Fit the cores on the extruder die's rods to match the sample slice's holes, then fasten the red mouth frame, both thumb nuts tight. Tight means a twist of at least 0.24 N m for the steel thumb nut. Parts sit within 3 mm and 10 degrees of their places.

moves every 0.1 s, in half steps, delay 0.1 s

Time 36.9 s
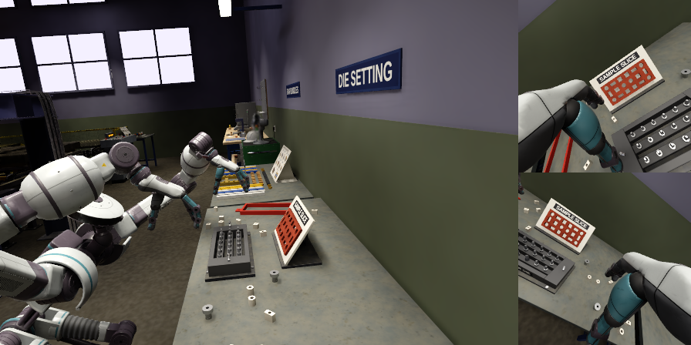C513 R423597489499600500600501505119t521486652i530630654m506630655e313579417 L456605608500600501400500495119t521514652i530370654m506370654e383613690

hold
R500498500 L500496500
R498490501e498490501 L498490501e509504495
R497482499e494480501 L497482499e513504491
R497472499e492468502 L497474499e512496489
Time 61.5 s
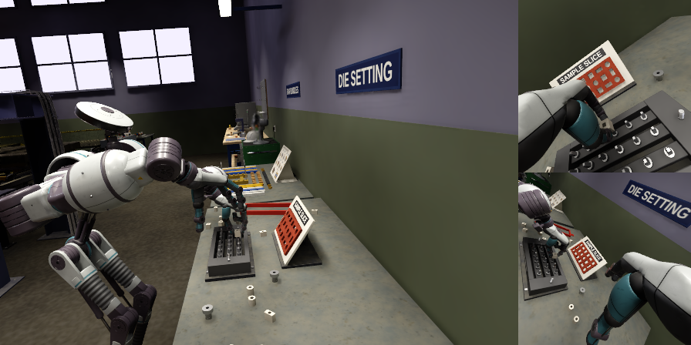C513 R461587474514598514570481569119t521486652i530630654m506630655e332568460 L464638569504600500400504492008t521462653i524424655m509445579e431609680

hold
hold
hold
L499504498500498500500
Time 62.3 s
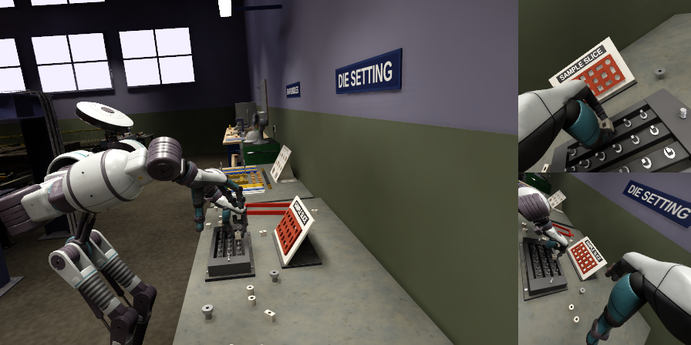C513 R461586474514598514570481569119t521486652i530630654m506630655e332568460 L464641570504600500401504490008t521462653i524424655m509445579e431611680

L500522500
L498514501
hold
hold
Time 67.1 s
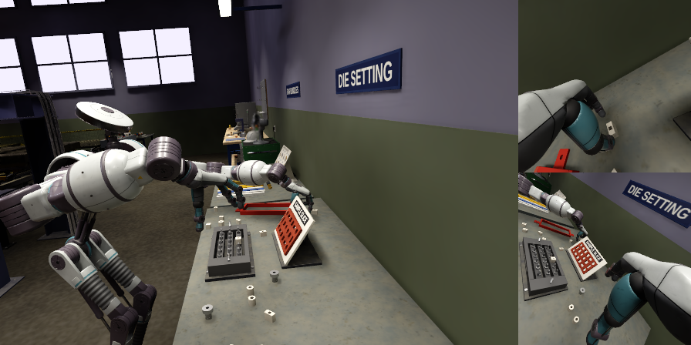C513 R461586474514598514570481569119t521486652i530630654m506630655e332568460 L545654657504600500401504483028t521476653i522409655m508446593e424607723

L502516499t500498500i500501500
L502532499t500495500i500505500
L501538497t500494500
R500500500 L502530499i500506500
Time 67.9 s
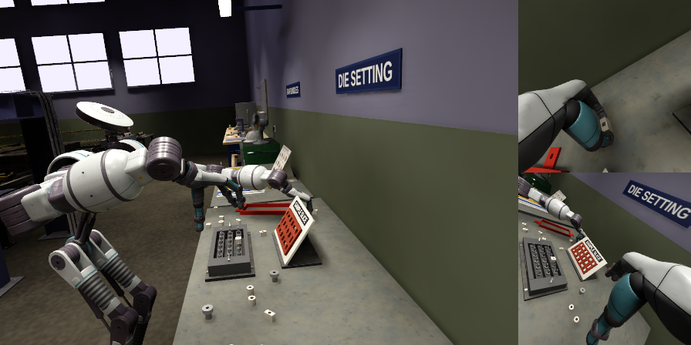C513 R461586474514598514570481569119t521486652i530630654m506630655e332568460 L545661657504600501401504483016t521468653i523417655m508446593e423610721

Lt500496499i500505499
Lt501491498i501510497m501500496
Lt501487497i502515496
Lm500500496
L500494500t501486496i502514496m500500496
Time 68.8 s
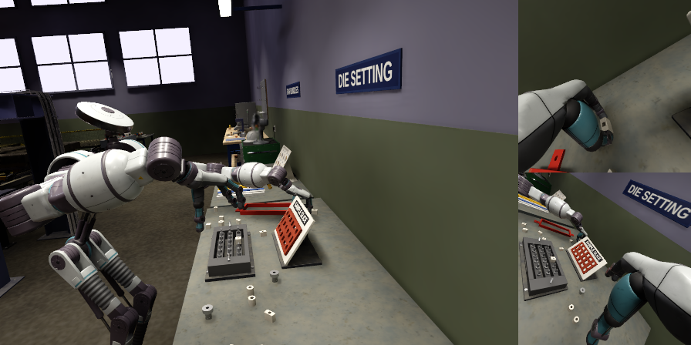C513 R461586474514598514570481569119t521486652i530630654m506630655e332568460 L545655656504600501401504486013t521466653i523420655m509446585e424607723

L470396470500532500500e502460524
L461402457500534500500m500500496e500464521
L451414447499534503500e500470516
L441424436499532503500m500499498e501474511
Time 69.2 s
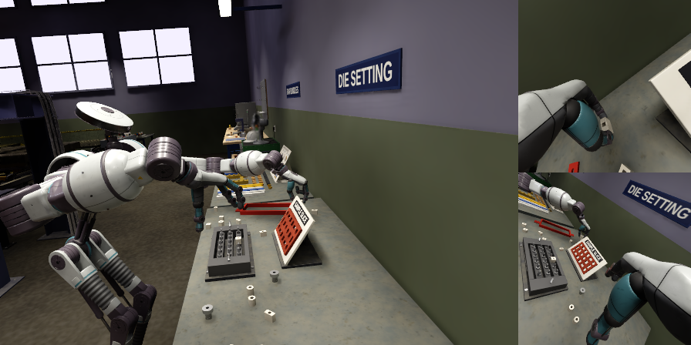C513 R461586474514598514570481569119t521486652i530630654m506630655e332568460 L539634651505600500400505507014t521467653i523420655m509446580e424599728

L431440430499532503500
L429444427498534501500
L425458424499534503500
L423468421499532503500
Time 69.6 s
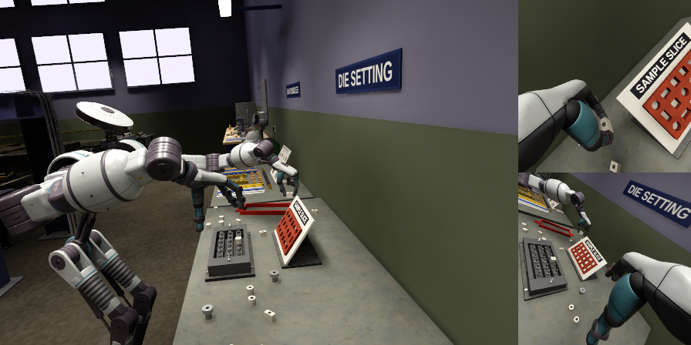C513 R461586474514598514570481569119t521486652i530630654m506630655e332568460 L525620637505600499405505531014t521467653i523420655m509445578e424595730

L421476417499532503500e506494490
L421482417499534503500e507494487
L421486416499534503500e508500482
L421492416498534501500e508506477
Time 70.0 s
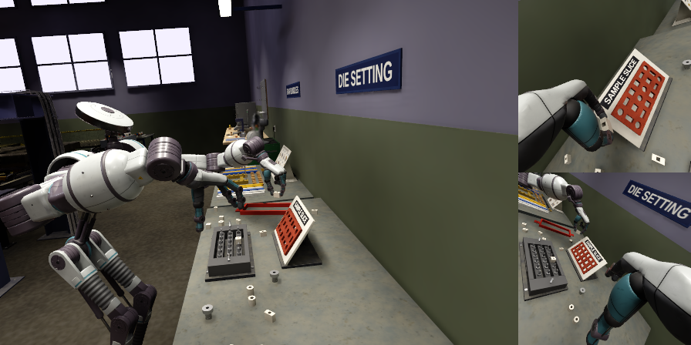C513 R461586474514598514570481569119t521486652i530630654m506630655e332568460 L508614620504600499415504553014t521467653i523420655m509445578e425594728

L418498415498534501500e509508475
L419500417499532503500
L419508417499532503500
L421510416499534503500
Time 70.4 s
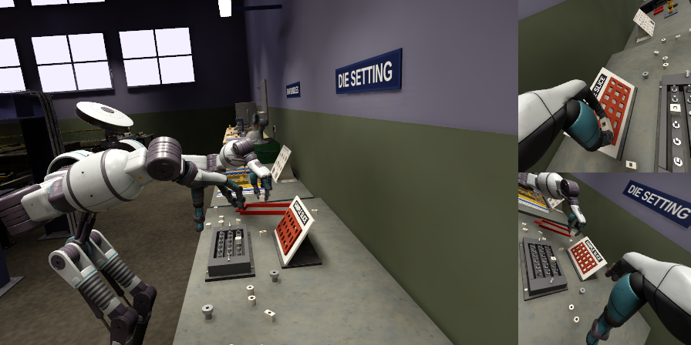C513 R461586474514598514570481569119t521486652i530630654m506630655e332568460 L491613603504600498430504571014t521467653i523420655m509445578e427595723

L421516416499534503500
L420520418499532503500e511514458
L421524420498532501500e510514456
L423526421498532501500e508518452
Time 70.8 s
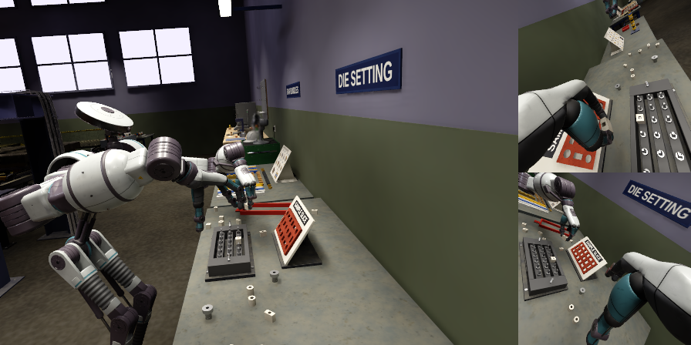C513 R461586474514598514570481569119t521486652i530630654m506630655e332568460 L474617585502600497449503586014t521467653i523420655m509445578e429599714

L423534421498534501500e508524448
L424540423500534500500
L428550425500532500500
L436558432498530501500
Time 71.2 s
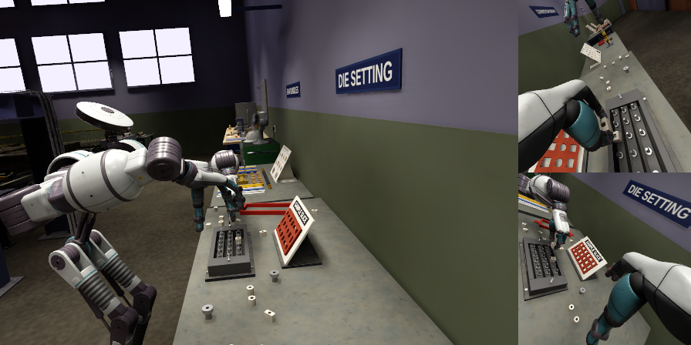C513 R461587474514598513570481569119t521486652i530630654m506630655e332568460 L457624569502600497472504596014t521467653i523420655m509445578e431603703

L450566450499526503500
L467566468498520501500
L485544485498512501500
L495522496
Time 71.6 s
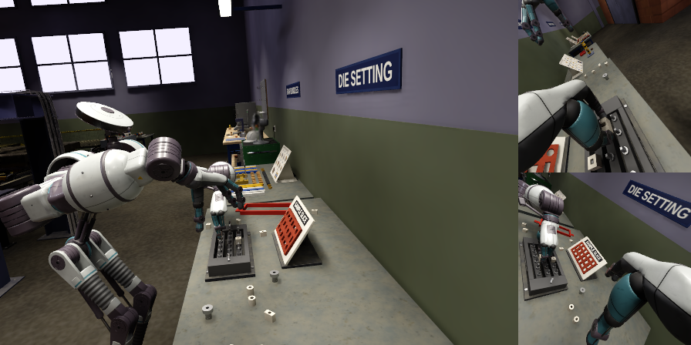C513 R461586474514598514570481569119t521486652i530630654m506630655e332568460 L446637558501600497491503599014t521467653i523420655m509445578e430611694

L500502500500500500500
hold
hold
hold
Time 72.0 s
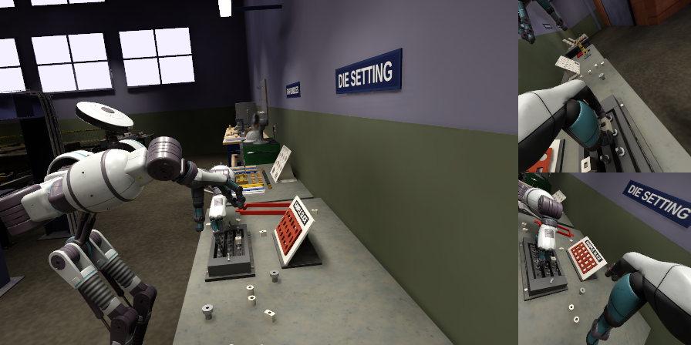C513 R461586474514598514570481569119t521486652i530630654m506630655e332568460 L445639557500600497493503600014t521467653i523420655m509445578e429613694

L501506502500498500500
L499510503500496500500
L498518501e497502506
L498520501
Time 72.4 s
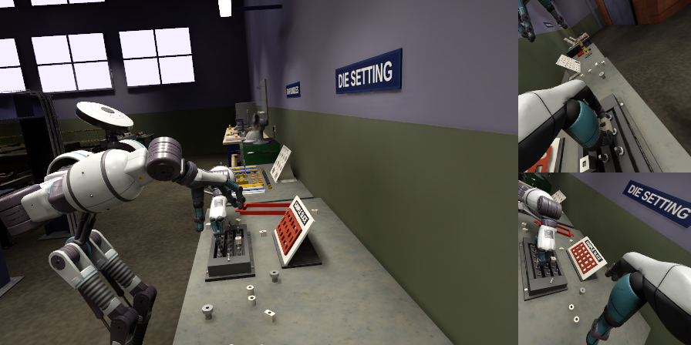C513 R461586474514598514570481569119t521486652i530630654m506630655e332568460 L445641557500600496491504600014t521467653i523420655m509445578e429614694

L500524500
L500524500
L500514500
hold
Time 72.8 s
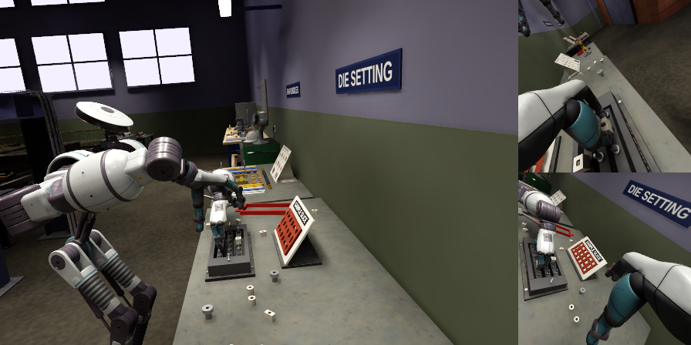C513 R461586474514598514570481569119t521486652i530630654m506630655e331568460 L445646557500600497491503600014t521467653i523420655m509445578e428615695

hold
L500500500t502489498i501510498
L500502500t501496499i501503499
Lt500501500i500499500
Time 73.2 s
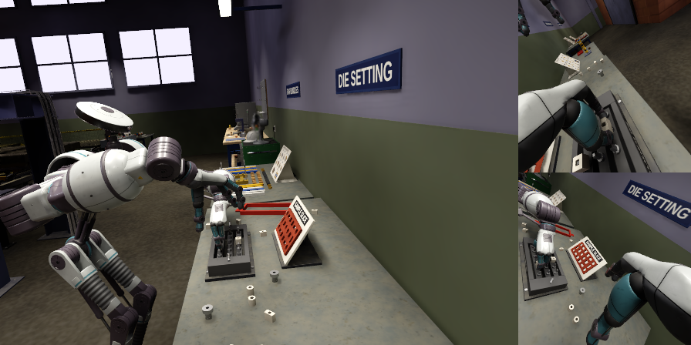C513 R461586474514598514570481569119t521486652i530630654m506630655e331568460 L445646557500600497491503600014t521467653i523419655m509445578e428616695

hold
Lt500501500
Lt500501500i500499500
Lt500503500i500497500
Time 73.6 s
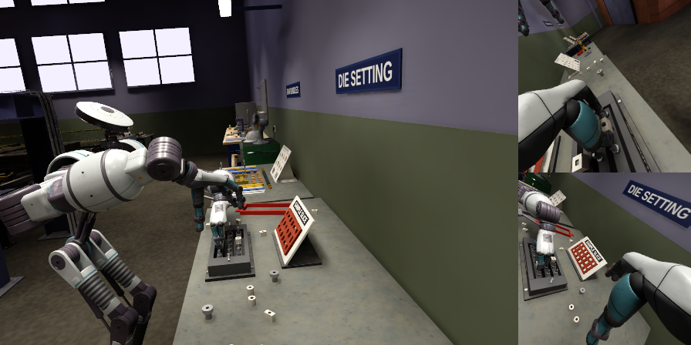C513 R461586474514598514570481569119t521486652i530630654m506630655e332568460 L445646557500600497491503600017t521469653i523418655m509445578e428616695

Lt500504500i499496500
Lt500502500m500500502
Lm500501506
Ri499500500m500492500
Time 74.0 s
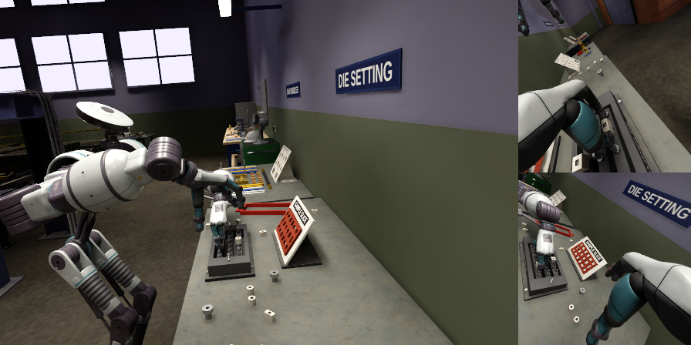C513 R461586474514598514570481569119t521486652i530630654m506630655e331568460 L445646557500600496491504600021t521471653i522414655m509445580e428616695

Ri496500500m500468494
Ri493500499m501439471
Ri493500499m502438446
Rm502463453
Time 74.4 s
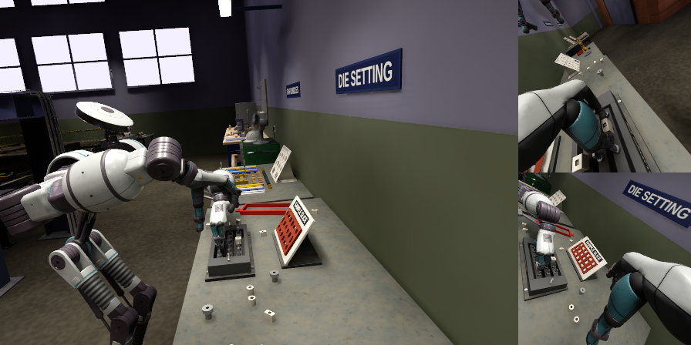C513 R461586474514598514570481569097t521486652i524629653m506578636e332568460 L445646557500600497491503600021t521471653i522413655m509446584e428616695

Lt500501500
Rm501497491
Rm501499493
hold
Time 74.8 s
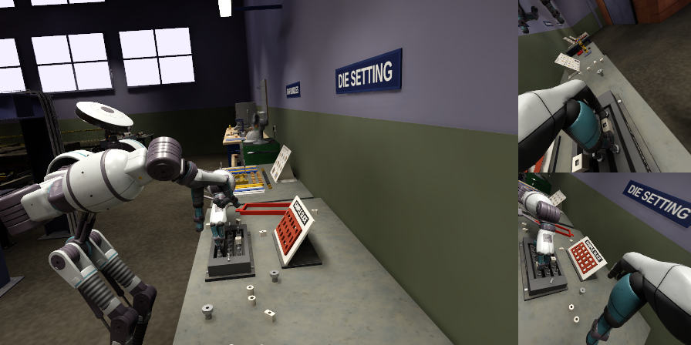C513 R461586474514598514570481569086t521486652i522629653m508555597e331568460 L445646557500600497491503600021t521471653i522413655m509446584e428616695

hold
hold
hold
R497510490500502500500t500503501i500491502 L500472500t501502501
R496524480500506500500t500506501i500487502 L500444504
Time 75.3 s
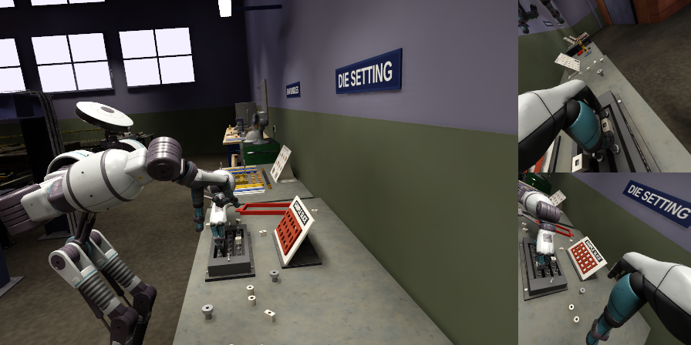C513 R461586474514598514570481569085t521486652i522629653m509555593e331568460 L445646557500600497491503600021t521471653i522413655m509446584e428616695

R493538465499510503500t500509501i500486501 L506424528497496499500t500501500m500500502
R492546456499514503500t500510500i500488500 L510426556497490499500t500499500m500500503
R491552455499518503500t500510500i500490500 L518426579497486499500m500499504e499464573
R491554455497520504500t500510500i500490500 L519434590497486499500t500499500m500499504e493466579
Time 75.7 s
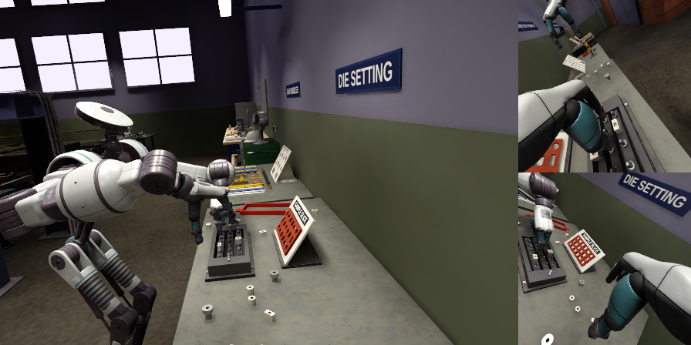C513 R460595466513598512575482563065t522498653i522611654m509555593e328570459 L447630565501600495486505599022t522472654i522413655m509446587e429610700

R491556453497520504500t500510500i500490500 L519440594497486499500i500499500m500500503e485472585
R492554452497518504500t500511500i500489500 L518444593497486499500m500500503e480474586
R491556450497518504500t500511500i500489500 L519448594497486499500e477474583
R491558450497520504500t500511500i501489500 L520450596497486499500m500500502
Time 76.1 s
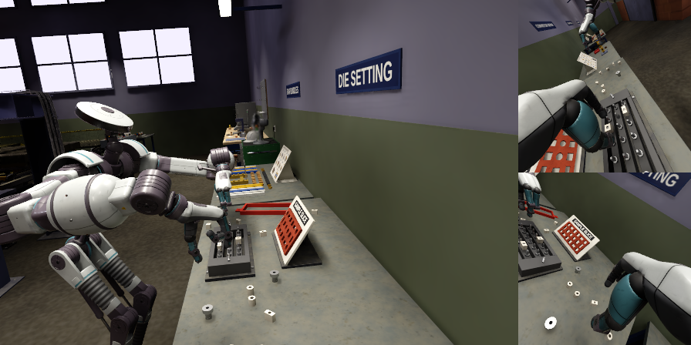C513 R458607456512599509584485552045t522511653i522597655m509555593e323572458 L451618585504600492476508597022t522472654i522412655m509445591e427604718

R492556452499520503500t500511500i501489500 L521450598497486499500m500500502
R491556453497520504500t500510500i501495500 L519452599497486499500
R491556453497518504500t500510500i500496500 L521452598497486499500
R491556453496518502500t500510500i500497500 L521454598498486501500e461470575
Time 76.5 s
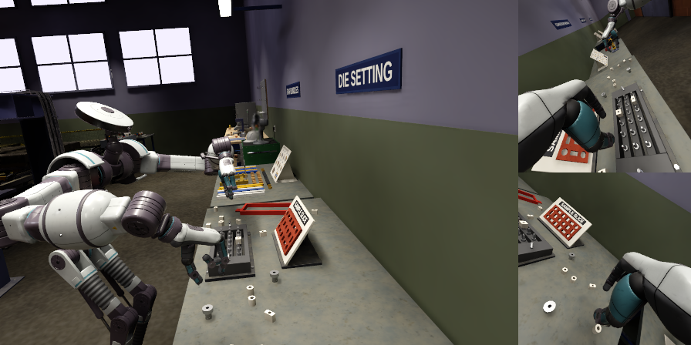C513 R456619446510599507591488539027t522524653i523587655m509555593e320575458 L456607605506599490466512593022t522472654i522412655m509445593e420599736

R492558452496520502500t500504499i500492499m500500499 L521456598498486501500
R491558455497520504500t500499500i500499500m499500500 L520456601497486499500
R491560455497518504500t500501500m500500501e497504499 L520458601497486499500
R492558456497518504500t500504500i500497500m500499500e496502500 L520458601497486499500
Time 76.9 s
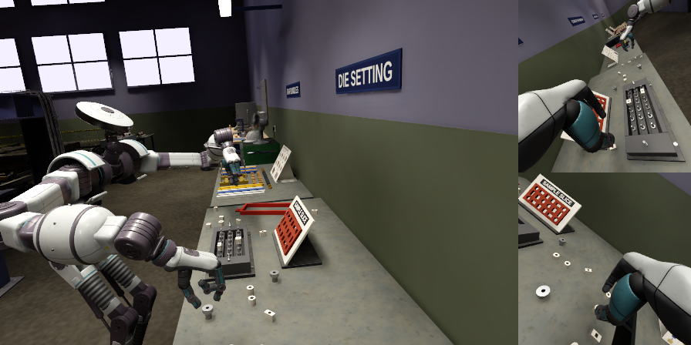C513 R453631436508600504596491526019t522529653i523582654m508555592e318577457 L460597626508599488456514589022t522472654i522412655m509445593e411594752

R492558456497520504500t501515497i502485497m500500497 L520460601497486499500
R492562456497520504500t500501500i500501500m499500500 L521464602497486499500
R494560460496518502500m500500501 L521462602497486499500e441474559
R494562464496518502500t499494502 L521466602497486499500
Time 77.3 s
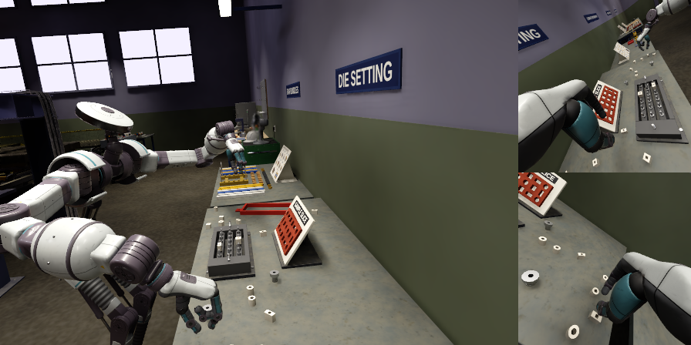C513 R452644426505600502599494513010t522536652i524577654m508554592e318579457 L465589648510599486447517583022t522472654i522412655m509445593e400590766

R495554473498514501500 L522470604497486499500
R496546484498508501500 L521480602497486499500
R500528491498504501500 L518492588497488499500
R501514497 L514506568499492498500
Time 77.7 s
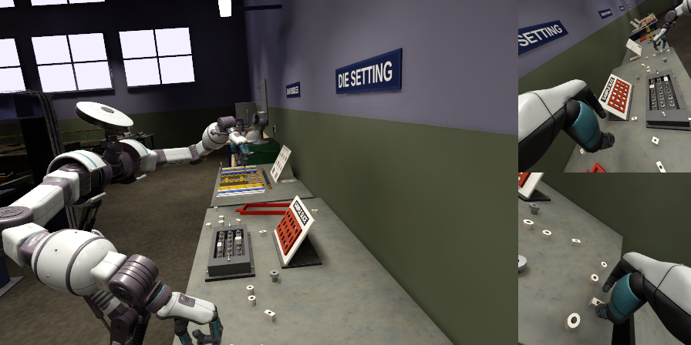C513 R451655421504600501600496504017t521532654i523583654m509554593e319581458 L470583669512598485439519577022t522472654i522412655m509445593e387586777

L508510536
hold
hold
hold
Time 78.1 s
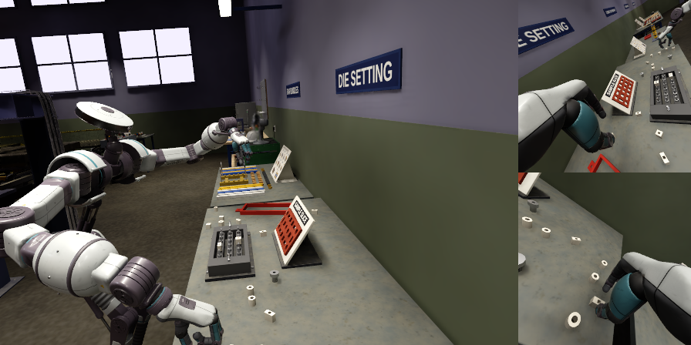C513 R451656421504600500600496504017t521532654i523583654m509554593e320582458 L471585676513598485438520576022t522472654i522412655m509445593e381585781

R499516498500502500500t500504499
R497528499t500507500i500496501
R497534499t500506500
R499528498t500504500i500495500
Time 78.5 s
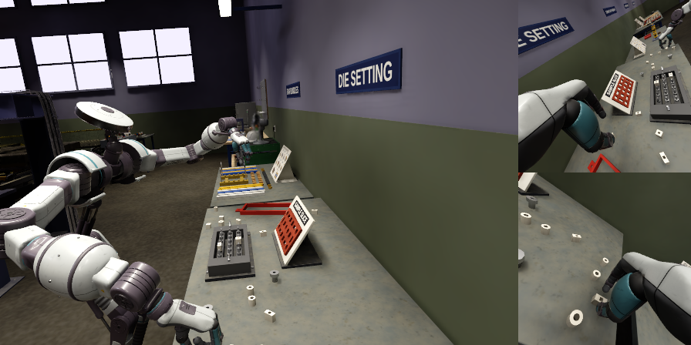C513 R450660421504600500600496503011t521537653i523582655m509554593e320583458 L471585676513598485438520576022t522472654i522412655m509445593e381585781

R500518500t500505500i501494500
Ri501493500
R500500500t500504500i501494500 L498500501
Rt500501499i500497499
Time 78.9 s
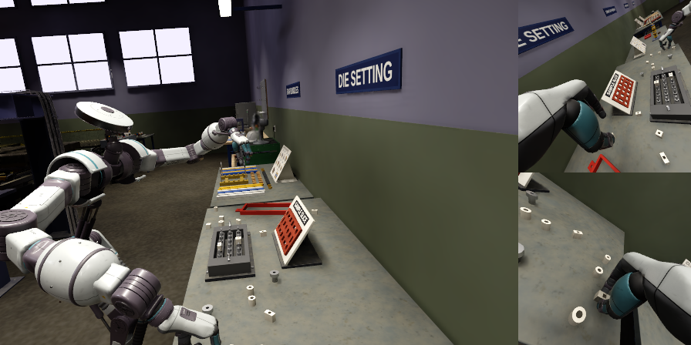C513 R450663421504600500600496503003t521541654i524575656m509554593e320584458 L471585676513598485438520576022t522472654i522412655m509445593e381585781

Rt500506498i501493498m500500499
Rt501512496i502489496m500499496
Rt501515495i502486495
Rt502514496m500500496
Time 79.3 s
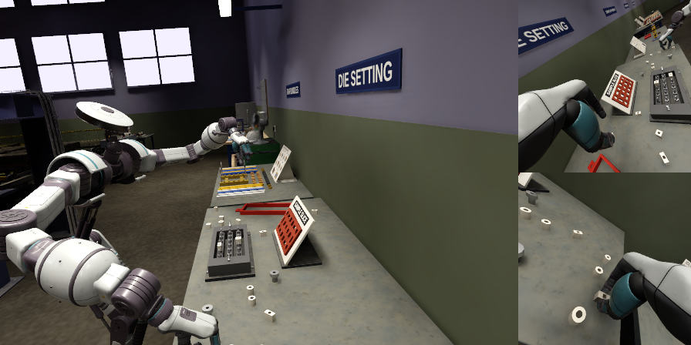C513 R450663421504600500600496503001t521542653i524573655m509554590e320584458 L471585676513598485438520576022t522472654i522412655m509445593e381585781

R501494502t502514496m500500496
R500474509m500500496
R502452521m500500496
R504444554e478474493
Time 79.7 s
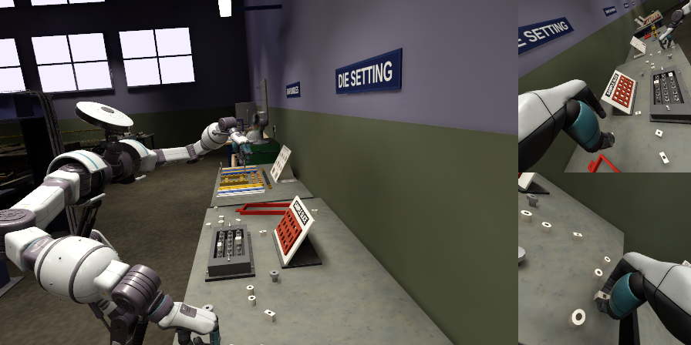C513 R451660422504600500600496503001t521542653i524573655m509554585e320583458 L471585676513598485438520576022t522472654i522412655m509445593e381585781

R508448587m500500496e472474495
R510456603500498500500e479480495
R509464606m500501497
R511472610
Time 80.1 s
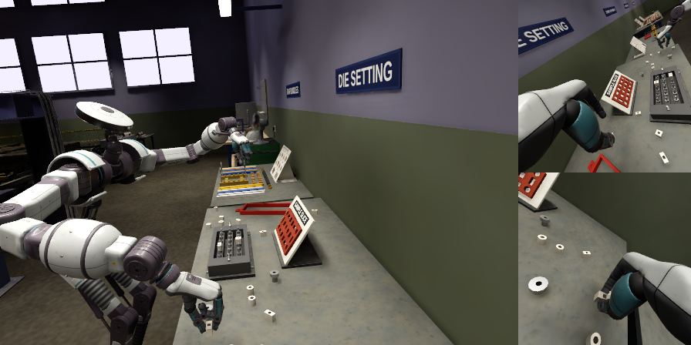C513 R452649440504600500600496504001t521542653i524573655m509554581e315579457 L471584676513598485438520576022t522472654i522412655m509445593e381585781

R511476610
R511476610503498501500t503514496m500501498
R510476611
R510478611e514492501
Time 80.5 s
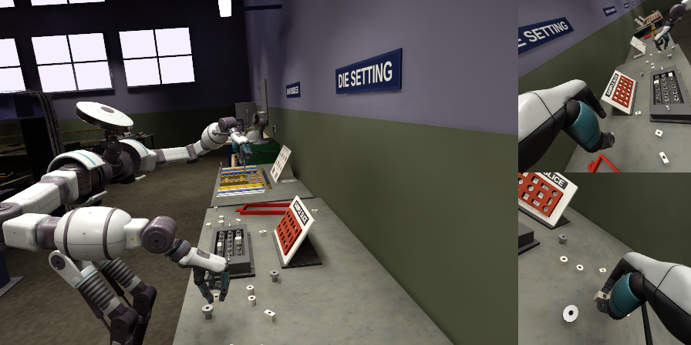C513 R455644463504600500600496504002t521542653i524573655m509556579e313577457 L471585676513598485438520576022t522472654i522412655m509445593e381585781

R510482611500498500500e520490503 Le496494505
R512482611
R512484611501498502500
R511486612
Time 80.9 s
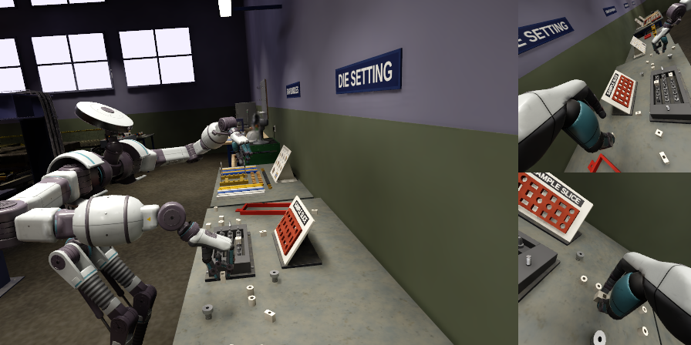C513 R457640487504600500600496505002t521542653i524573655m509556578e317576457 L471584676513598485438520576022t522472654i522412655m509445593e381584781

R512486611503498501500e541496508
R511488612e543494509
R511488612500498500500e552496513
R511490612e556500515
